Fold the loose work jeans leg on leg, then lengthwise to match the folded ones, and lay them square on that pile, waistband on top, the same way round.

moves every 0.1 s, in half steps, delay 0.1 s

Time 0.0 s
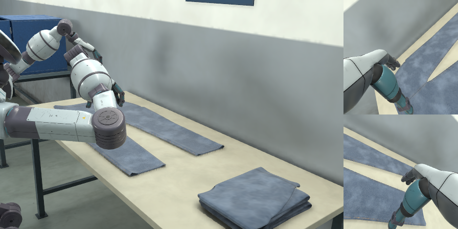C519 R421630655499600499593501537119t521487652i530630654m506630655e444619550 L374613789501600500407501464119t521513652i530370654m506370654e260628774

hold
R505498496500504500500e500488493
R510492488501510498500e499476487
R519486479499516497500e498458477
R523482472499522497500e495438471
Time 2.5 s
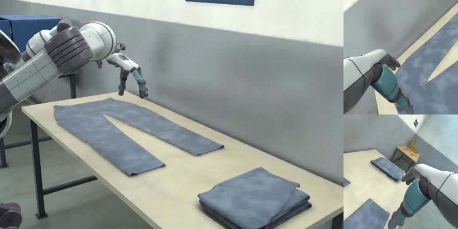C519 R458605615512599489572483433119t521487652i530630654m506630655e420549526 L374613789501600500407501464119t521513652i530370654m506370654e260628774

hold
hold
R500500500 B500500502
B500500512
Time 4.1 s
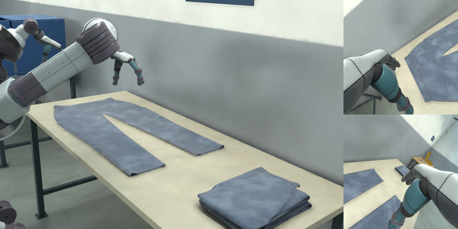C519 R448605661515598492587483454119t521486652i530630654m506630655e433548566 L321613806501600500420501440119t521514652i530370654m506370654e214628761

hold
R512508500500496500500t500503501i500497501m500497500 L511508505t500497501i500503501m500503500
R528516502499492502500t500506501i500493501m500493500 L522514510500498500500t500494501i500507501m500507500
R541526503501488503500t500509501i500490501m500490500 L536522514t500491501i500510501m500510500
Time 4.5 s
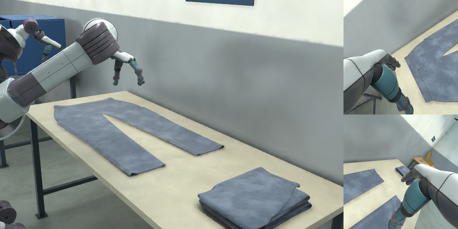C519 R449606662515598492588483456119t521488652i530628654m506628654e434549566 L321614807501600500420501440119t521512652i530372654m506372654e214628762

R552530505501486503500t500510500i500490500m500489500 L543526519500496500500t500490500i500510500m500511500
R560536506501482503500t500510500i500491500m500489500e515528477 L554532524500496500500t500490500i500509500m500511500
R568540506501480503500t500511500i500491500m500490500e515530474 L562536526500496500500t500489500i500509500m500510500
R575544506501478503500t500511500i500490500m500490500e519540472 L566540527500494500500t500489500i500510500m500510500
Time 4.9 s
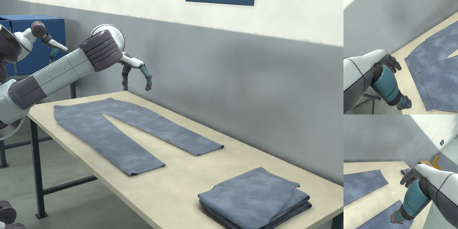C519 R460612663514599493593485466093t522501653i530614655m506614654e437554562 L331620811501600500422500438093t522499653i530386655m506386654e222632765

R579548507501476503500t500511500i500490500m500489500e531568470 L568542528502494501500t500489500i500510500m500511500
R582548506501476503500t500511500i500490500m500489500e530568469 L569542529503494499500t500489500i500510500m500511500
R582550506503476502500t500511500i500490500m500489500e529574471 L571542530503496499500t500489500i500510500m500511500
R579548507503476502500t500510500i500490500m500495500e526574472 L569542529503496499500t500490500i500510500m500505500
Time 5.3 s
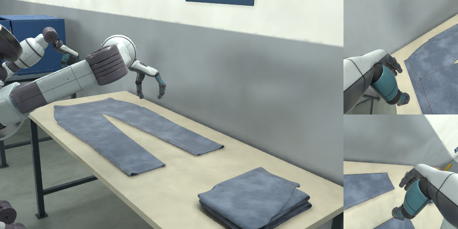C519 R476622664512599494598488482066t522515653i530601655m506601655e442565557 L345628817500600499424500435066t522485653i530399655m506399654e236639769

R579548507503476502500t500502500i500495500m500495500e519562474 L569542529503494499500t500498500i500505500m500505500
R581548508501474503500t500502500i500497500m500496500e512542479 L569544529501494498500t500498500i500503500m500504500
R579548507501474503500i500497500m500499500 L568544531500494500500i500503500m500501500
R579548507503476502500t500510499i500492499m500497499 L567542532502494501500t500490499i500508499m500503500
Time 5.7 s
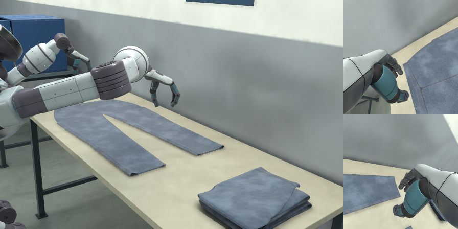C519 R493632666509599496600491499053t522521653i530594655m506594655e446577553 L360637823500600499427500432053t522479653i530406655m506406654e250645771

R581550508503476502500t500501500i500500499m500499500 L568542531503494499500t500499500i500500499m500501500
R581548508503476502500t500499500i500502500e508530496 L569544529503494499500t500501500i500498500
R581548508502476501500t500497500 L568544531501494498500t500503500
R579548507502476501500t500499500 L568542531501494498500t500501500
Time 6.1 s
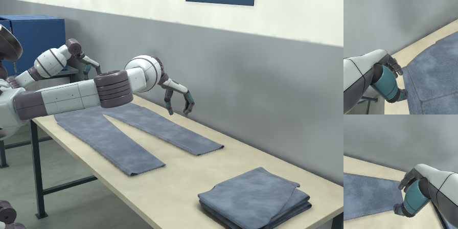C519 R509642668507600498598494516049t521523653i530592654m506593654e448584552 L374646830500600499430499429049t522477653i530408654m506407654e264648771

R581548508502476504500 L567544530
R581548508502476504500 L568542531503496499500
R581548508503476502500e508530517 L568544531503494499500
R581548508502476501500 L568544531503494499500
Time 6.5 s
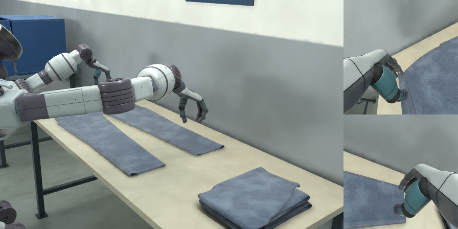C519 R526652669504600498594497533050t521523653i530593655m506593654e450591554 L389654836500600499432499427050t521477653i530407655m506407654e278651770

R581546508502476501500 L567544530503494499500
R578548508502476501500 L564542530501494498500
R574546508503478502500 L562540529501494498500
R565540507502482501500 L556534525
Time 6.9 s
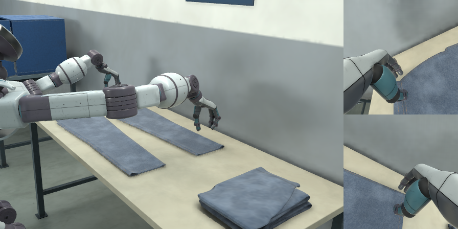C519 R542662671502600499587499549050t521523653i530593655m506593654e452598562 L403663842500600499435499424050t521477653i530407655m506407654e293651768

R555532507502484501500 L546528521503496499500
R544524505502486501500e501522542 L534524518
R534520503500490500500 L524518514
R518510502 L514512507501498498500
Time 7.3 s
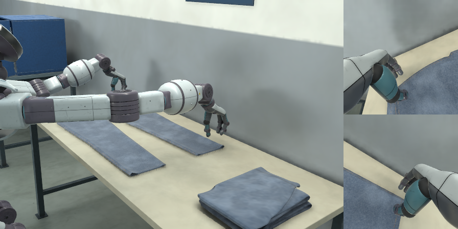C519 R553669671500600500581501558050t521523653i530593655m506593654e453605572 L412669846499600499437499422050t521477653i530407655m506407654e305649766

hold
R500498500
hold
hold
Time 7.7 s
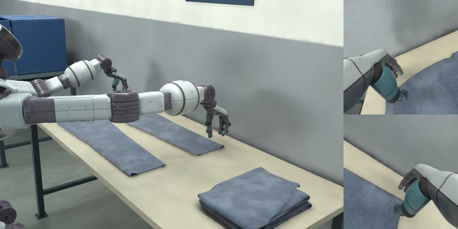C519 R554669672500600500581500559050t521523653i530593655m506593654e453607574 L413669847500600500438500422050t521477653i530407655m506407654e307649765

R500508500 L502508501
R500514500 L500514500e492502502
R500522500 L500520500
R500524500 L499524502
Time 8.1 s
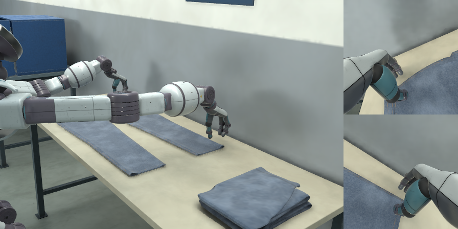C519 R554671672500600500581500559050t521523653i530593655m506593654e453607574 L414671847500600500438500422050t521477653i530407655m506407654e306649765

R500526500 L500528500
R503526499 L500528500
R502526501 L500526500
R500526500 L500524500
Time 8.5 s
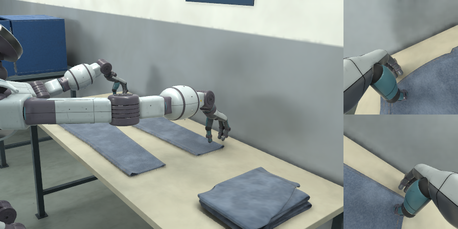C519 R554677672500600500581500559050t521523653i530593655m506593654e453610575 L414677847500600500438500422050t521477653i530407655m506407654e305651765

R498522499 L500522500
R500516500 L501518498
R500508500
L500512500
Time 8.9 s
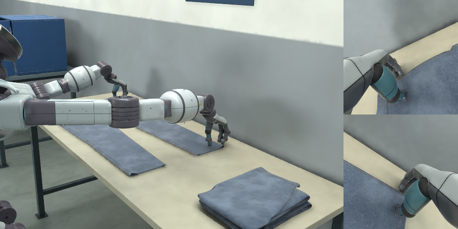C519 R554680671500600500581500559050t521523653i530593655m506593654e453612575 L414680846500600500438500422049t521477653i530407655m506407654e305653764

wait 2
Li500499500
R502502501 Lt501500501
R503504502
hold
Lt502501500
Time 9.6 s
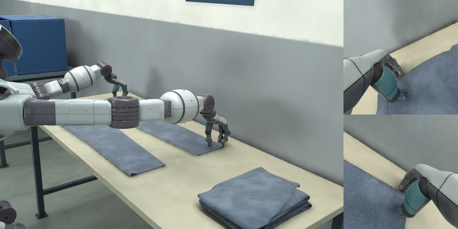C519 R554681671500600500581500559050t521523653i530593655m506593654e453613575 L414680846500600499438500422049t521476653i530407655m506407654e305653764

hold
hold
R497504498t500503500i500496500m500497500 L497510498t501496500i500504500m500503500
R493506496t500505500i500495500m500495500 L494506494t501495500i500505500m500505500
R492506494i500495500m500495500 L494506491i500505500m500505500
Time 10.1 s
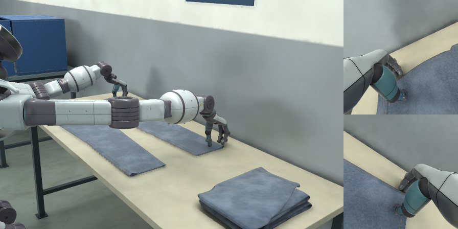C519 R554681671500600500581500559046t522524653i530590655m506591654e453613575 L413680846500600499438500422046t521475653i530408655m506409654e305653764

R494502494t500504500i500494500m500495500 L494506491t500496500i500505500m500505500
R494502494t500503500i500494500m500495500 L493506493t500497500i500505500m500505500
R492502494t500503500i500494500m500495500 L493506493t500498500i500505500m500505500
R492502494t500503500i500494500m500495500 L494506491t500498501i500505500m500505500
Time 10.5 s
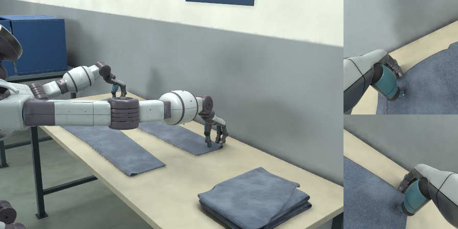C519 R552682670500600500581500559034t522530653i530583655m506585654e453613572 L412680845500600500438500422032t521468653i530415655m506416654e302655764

R492502494t500503500i500494500m500495500e499492487 L494506491i500505500m500505500
R494502494t500503500i500494500m500495500e499490490 L494506491t500498501i500506500m500505500
R493500496t499503501i500494500m500495500 L496506492t500498501i500506500m500505500
R495502497t499503501i500494500m500495500 L496506495t500497500i500506500m500505500
